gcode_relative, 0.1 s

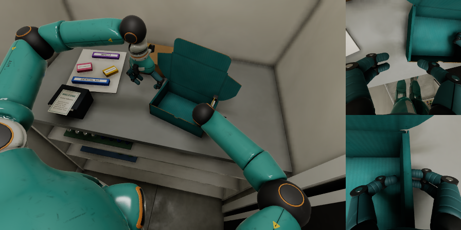R 618 12 18, 60 6 -80, 26 -96 12, 21, tips 0 -20 129, 12 19 131, -12 18 131. L 477 252 148, 14 -4 -99, 26 -96 7, 56, tips 0 37 135, 12 -36 136, -12 -36 136. Base. Camera 156 -113 667, 45 32 -83, 66 -75 7

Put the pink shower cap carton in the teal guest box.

T1 G91 G1 X0.0 Y0.0 Z0.0 A0.0 B0.0 C0.0 S44.0
T2 G91 G1 X0.0 Y0.0 Z0.0 A0.0 B0.0 C0.0 S56.3
